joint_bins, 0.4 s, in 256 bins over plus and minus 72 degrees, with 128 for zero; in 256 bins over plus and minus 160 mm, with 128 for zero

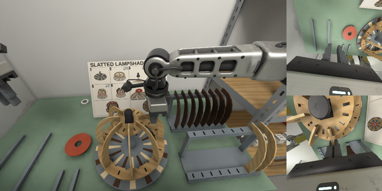R joints 100 19 -99 100 -82 83 -18, 405 -21 180, 1 0 -100, 99 13 1, 4. L joints 133 79 -119 102 -79 101 22, 379 420 271, 0 0 -100, -2 -100 0, 18. Torso joints 422. Base. Head 2 38. Camera 126 4 507, 78 3 -62, 4 -100 0

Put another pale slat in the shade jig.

128 128 128 128 128 128 128 50 128 128 128 128 128 128 128 43 128 128 128 128 128 128
